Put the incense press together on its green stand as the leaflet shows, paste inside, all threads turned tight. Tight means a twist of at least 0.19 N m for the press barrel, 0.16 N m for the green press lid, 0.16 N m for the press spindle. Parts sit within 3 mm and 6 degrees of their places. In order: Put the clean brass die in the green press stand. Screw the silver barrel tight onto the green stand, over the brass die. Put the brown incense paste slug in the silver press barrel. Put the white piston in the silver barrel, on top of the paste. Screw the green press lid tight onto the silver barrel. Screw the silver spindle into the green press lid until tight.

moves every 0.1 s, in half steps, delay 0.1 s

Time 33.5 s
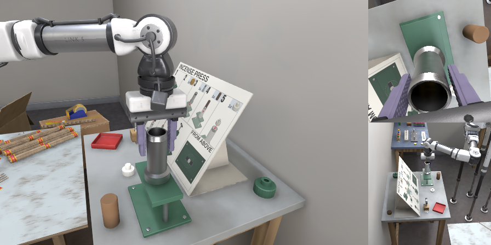C525 R488567352500600500407500463052e398517353

hold
R500500500500500500460
R500500500500500500490
R500500500500510500490
R500500500500552500490
R500500500500592500500e500500500
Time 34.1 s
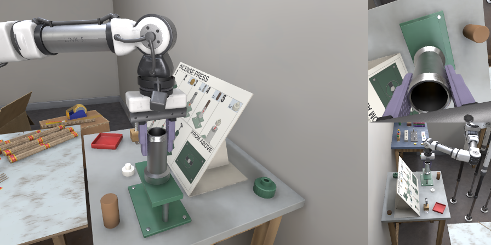C525 R488567352500600500406500465044e398517353

R500500500500610500500
R500500500500614500500e497498501
R498500499500616500500
R498500499501616498500e498502499
R497500501501616498500
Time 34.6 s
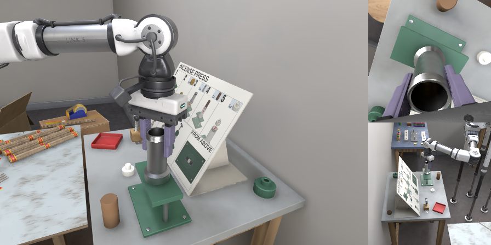C525 R488567352500600500423500564044e398518353

R497500501498614499500e496500499
R497500501498614499500
R497500501498614499500e496500499
R497500501498616499500
R496500502498616499500e498502499
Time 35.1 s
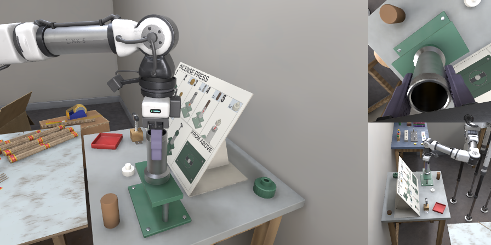C525 R488567352500600501506500600044e399518353

R496500502498614499500
R496500502498614499500e498500499
R498500503498614499500
R498500503498614499500
R498500503497614501500e500500500
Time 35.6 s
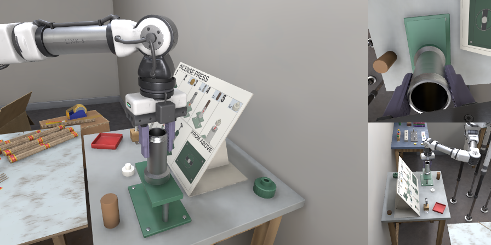C525 R488567351500600501590500544044e398518353

R498500503497616501500
R498500503498614499500e496498499
R499500504500614500500
R499500504500614500500
R499500504500604500500e500500500
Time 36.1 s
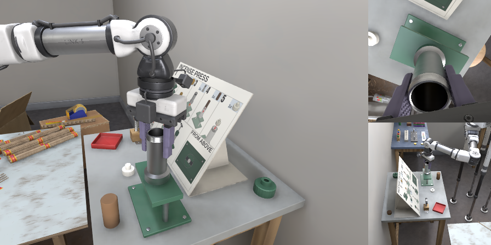C525 R488567351500600500583500445044e398519353

R499500504500564500500
hold
R501500503500504500500
hold
hold
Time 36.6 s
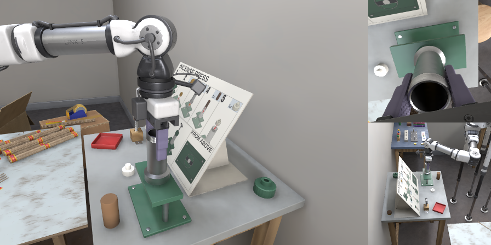C525 R487567352500600500546500411044e398519353

R501500503500498500510
R501500503500498500508
hold
hold
R500498500500488500500
R500498500500448500500
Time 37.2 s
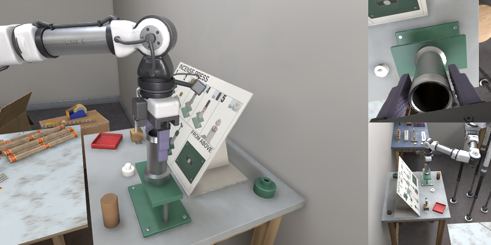C525 R487567352500600500547500412052e398519353

R500500500500408500500e500496500
R500500500500390500500
R500500500500386500500e500496500
R500500500500384500500
R500500500499384502500e497498501
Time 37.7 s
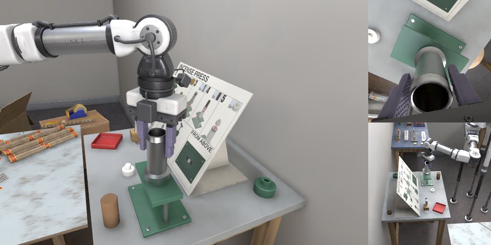C525 R488567352500600500595500468052e398518353

R500500500500386500500
R500500500500386500500
R500500500500384500500e500494500
R500500500499384502500
R500500500499386502500
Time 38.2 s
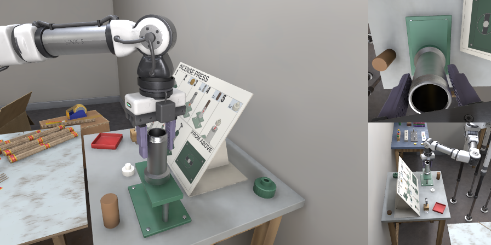C525 R487567352500600500567500574052e398518353

R500500500500386500500e503500499
R500500500500384500500
R500500500500384500500e500494500
R500502500499386502500
R500498500501386503500
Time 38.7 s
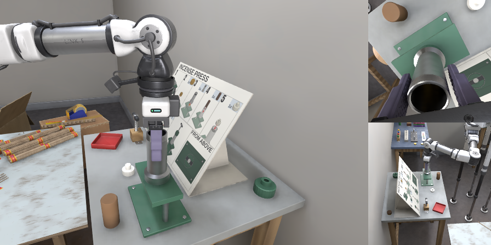C525 R487567352500600500469500595052e398518353

R500498500502386501500e500498500
R500500500500384500500
R500502500500384500500e500494500
R500502500500396500500
R500500500500436500500
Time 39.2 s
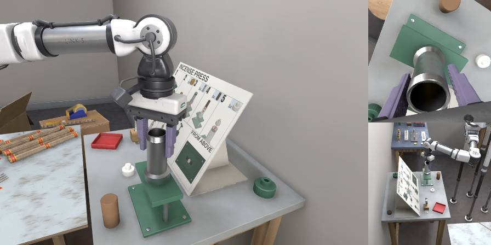C525 R487567352500600500405500531052e398518353

hold
R500500500
hold
R500500500500500500460
R500500500500500500460
R500500500500500500460
hold
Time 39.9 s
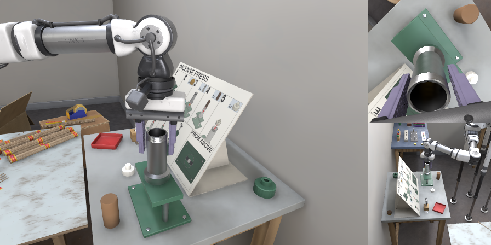C525 R487567352500600500400500503052e398518353

hold
R498500499500500500460
R498500499500510500490
R498500499500548500490
R498500499500586500490e500496500
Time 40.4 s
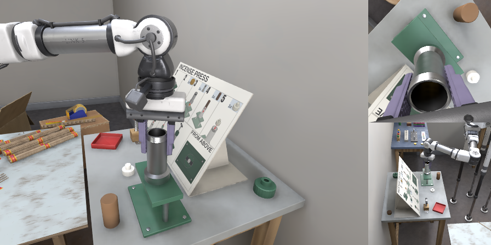C525 R488567352500600500401500517043e398518353

R498500499500604500500
R498500499500608500500
R497500501500608500500e496502499
R497500501500608500500
R497500501498608499500e496496499
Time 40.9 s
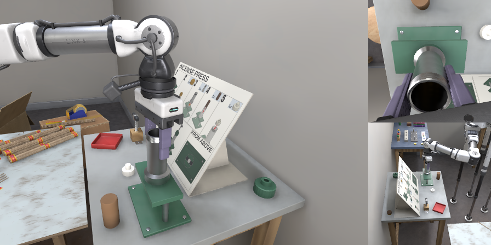C525 R488567352500600500448500586043e398518353

R497500501498608499500
R497500501498608499500
R497500501498608499500e498504499
R496500502498608499500
R496500502498608499500
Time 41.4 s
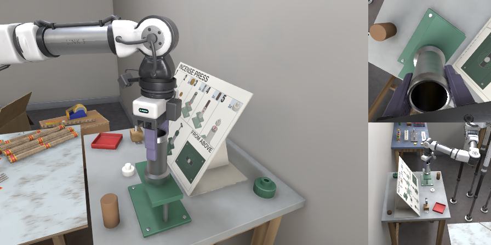C525 R488567352500600501542500591043e399518353

R496500502498608499500e496500499
R498500503498608499500
R498500503498608499500
R498500503498608499500e498502499
R498500503498608499500
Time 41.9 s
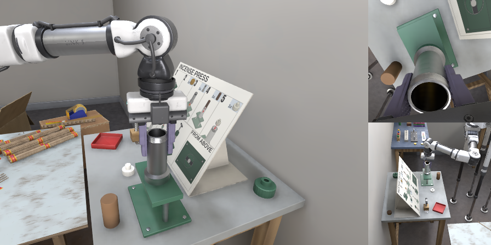C525 R488568351500600500600500507043e398519353

R499500504500606500500e500498500
R499500504500598500500
R499500504500586500500
R499500504500570500500e500496500
R499500504500556500500
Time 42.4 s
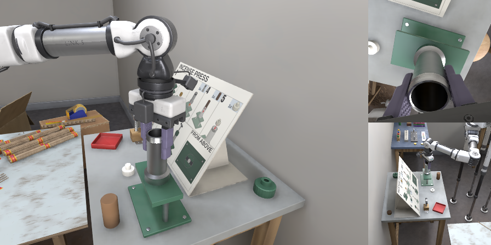C525 R487568351500600500573500432043e398519353

R499500504500544500500
R501500503500534500500
hold
R501500503500508500500
hold
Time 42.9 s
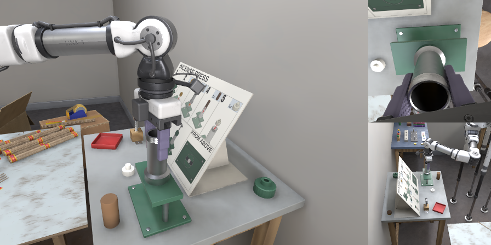C525 R487568352500600500556500417043e398519353

hold
R501500503500502500513
hold
hold
hold
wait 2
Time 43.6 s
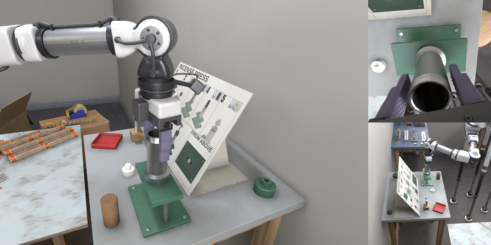C525 R488568352500600500555500416056e398519353

R500494500
R500476500
R500456500
R500442500
R498442499e500466500
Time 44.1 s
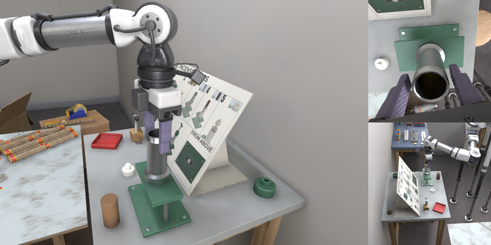C525 R487561352500600500555500416056e398517353

R491462492503494502500e494466498
R481486485508484503500
R474508478518466505500e483460493
R466522475529452507500e487438491
R459528471537438505500e498442492
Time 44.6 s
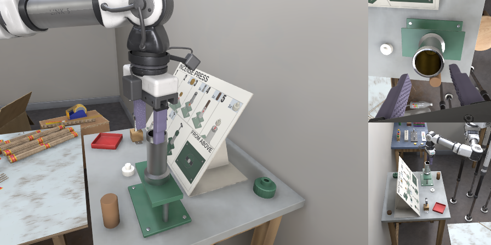C525 R483556348496599510568510428056e397508353

R458528470545430501500e511454495
R459528471549428494500e526460498
R461526472553428489500e547438495
R459524471553430485500e560444497
R461524472553436482500e571474501
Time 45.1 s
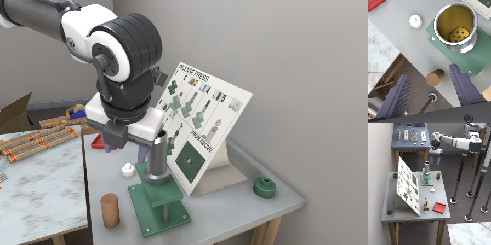C525 R472563341483588545596524490056e401494351

R466528475548448479500e577484500
R474528481542458480500e580482498
R483530486533468483500e576498498
R492528494525476488500e559506501
R496518499e534502499
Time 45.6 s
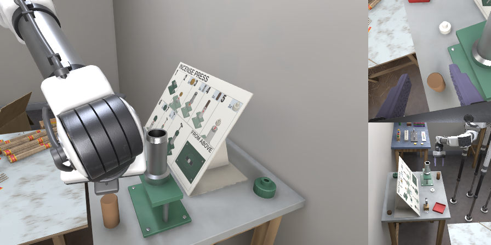C525 R465572335473569567593501536056e423489351

R500506500504496498500
hold
hold
R496520509499498502497
R492540516
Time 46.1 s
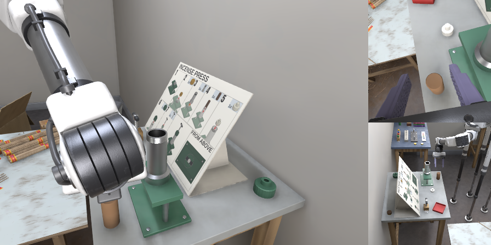C525 R465573336473568568593500537056e425489351

R492556516
R495562511
R498552506
R499538502
R500520500
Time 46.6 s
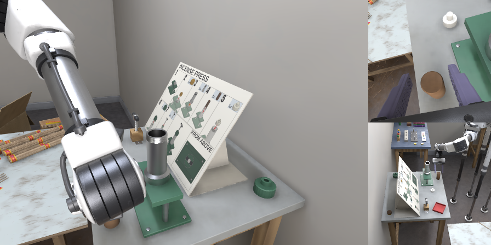C525 R464586339472568567592501538053e426498353

hold
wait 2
R500500500500498500478
hold
R500500500500500500500
hold
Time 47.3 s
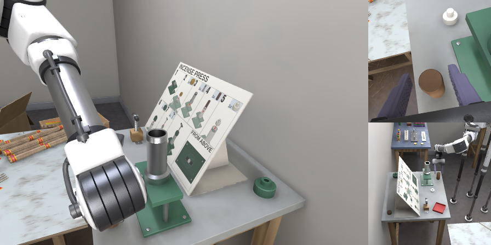C525 R464588339471568567592500539053e427500353

hold
hold
R500488500500500500496
R500464500
R505434503e481446490
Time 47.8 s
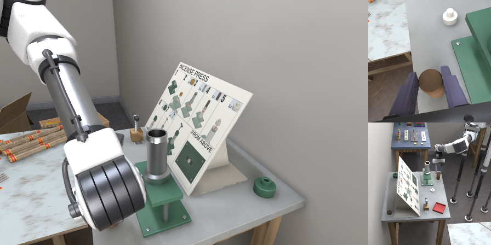C525 R464587339471568567592500539033e427499353

R513410509e475428483
R523392515497504501500e462418477
R533384522493514500500e447416472
R541384525488532499500e417444476
R547386524482558498500e381480481
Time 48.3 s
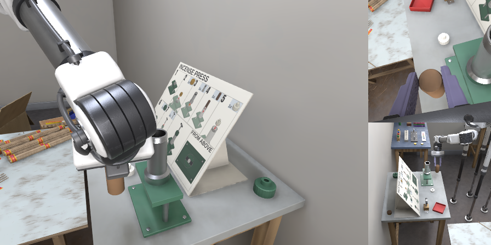C525 R468563342474570566594501535033e418481349

R547390524479576498500e359522488
R545396523483586496500e358540483
R544402520489588495500
R546404518496586492500
R543414519501578491500
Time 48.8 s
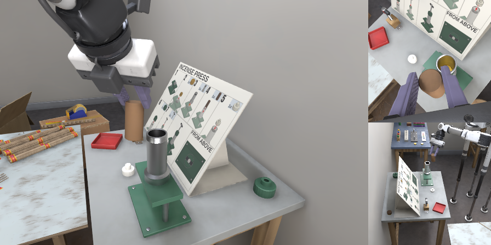C525 R480535347518580557595501470033e385484343

R538430518505564489500
R532458517506548492500
R529488514507538493500e486540503
R525522509507536493500e479556503
R518556505509542489500e466580494
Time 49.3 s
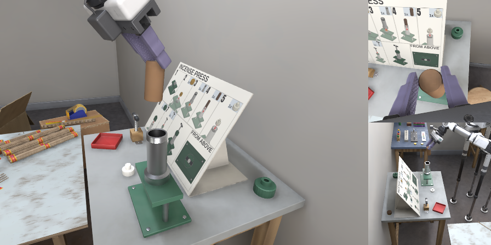C525 R490520351550576541566497425033e374496342

R512568501509542489500e457580486
R507562497508534491500e463562483
R502542497506520494500e479546488
Re489524495
R501504498501502498500
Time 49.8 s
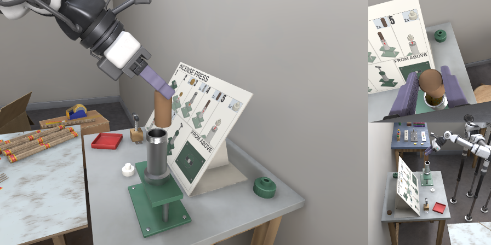C525 R493534352567569529540499408033e366514340

hold
hold
R493502503
R488506504
R485512504
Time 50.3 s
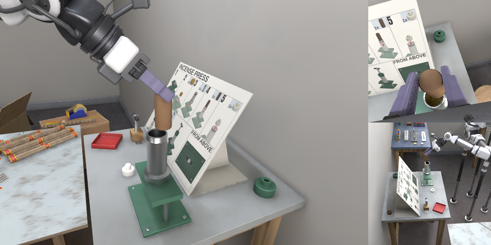C525 R492535351568568528539500408033e365515339

R487514506
R489514505
R493514503
R497518501
R500524500
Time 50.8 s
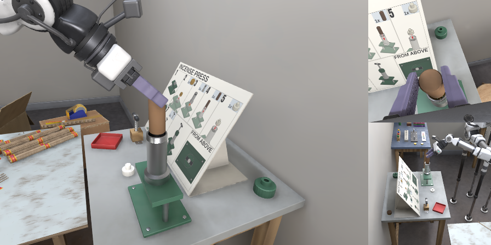C525 R490538353568568528539500408033e362518337

R500532500
R500540500
R498544499
R499544497
R501538498
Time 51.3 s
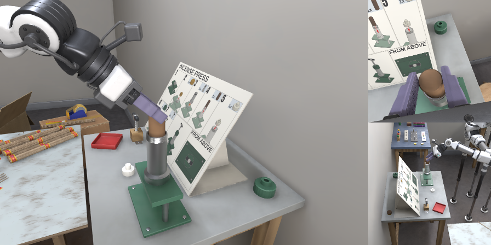C525 R489549353568568528539499408033e361525335

R500528500
R500516500
hold
hold
R500500500499500502515
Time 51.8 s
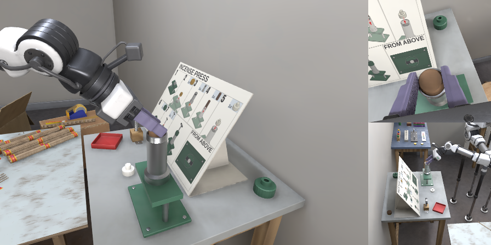C525 R489553352568568529539500408033e361528335

hold
hold
hold
hold
hold
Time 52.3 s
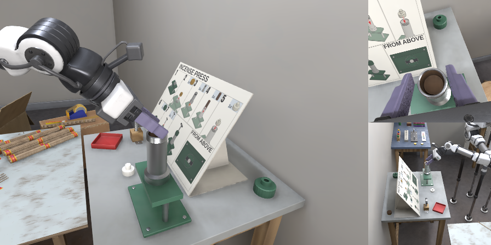C525 R489553352567569528539500408048e361527335

R500496500
R499480502
R497462505500496500500
R488462514499492502500
R476476525499490502500
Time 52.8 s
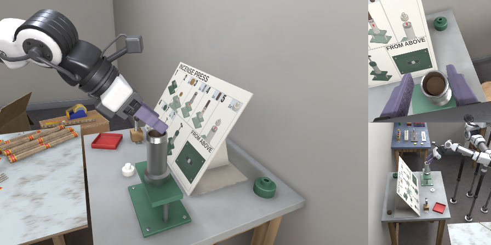C525 R489549353567568529540500408048e361525336

R460504543499486502500e469492477
R444532556498480503500e468508469
R432552570497472505500e466526465
R428564577498466503500e465532462
R429580571498464503500e473540465
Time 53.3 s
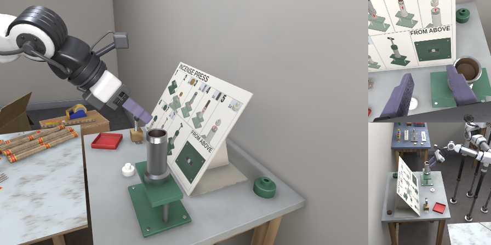C525 R478552365560571538554499416048e355525330

R437592562498464503500e486552471
R456598545501468503500
R472594527501474503500
R485576512502482501500
R493554503502488501500
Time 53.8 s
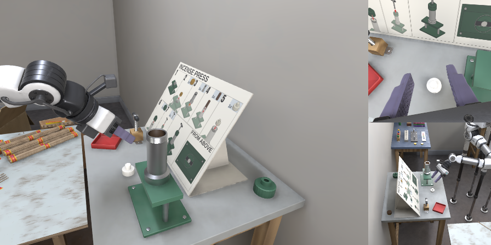C525 R463578380544572553577500437048e351541322

R499528502
R500510500
hold
hold
R507518504500500500488
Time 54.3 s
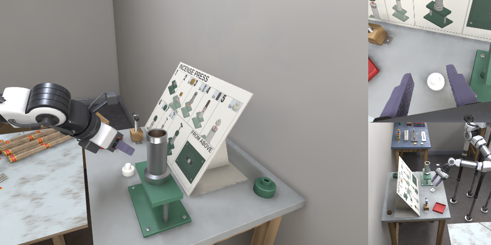C525 R463583380542572555580500439048e352544321

R512538511
R512554511e516536498
R506558509
R504550505
R502536501
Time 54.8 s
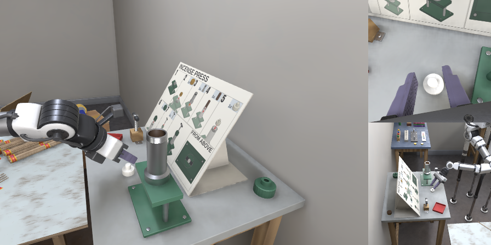C525 R465594382542572555580500439036e355551321

R500520500
hold
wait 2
R500500500500500500464
hold
hold
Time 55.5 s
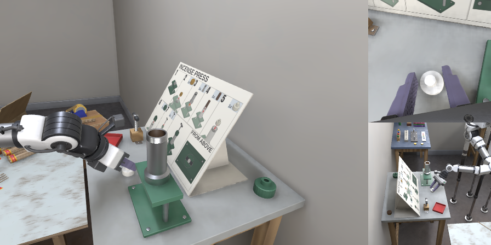C525 R465598382542572555580500439036e355552320

hold
hold
hold
R500486500
R501464498500502500500
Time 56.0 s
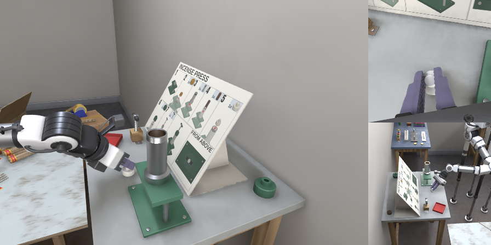C525 R465598382542572555580500439014e355552320

R503438495497508501500
R508412488497516501500e487436520
R518394473499524502500e487428520
R528390458499530502500e493422522
R535390447498534499500e494414520
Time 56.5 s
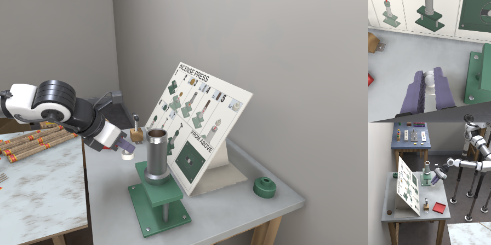C525 R467577378548573549571500429014e353535326

R539392437499536497500e499422516
R540396436501534498500
R539402437501530498500
R536414445499526497500
R528434458499520497500
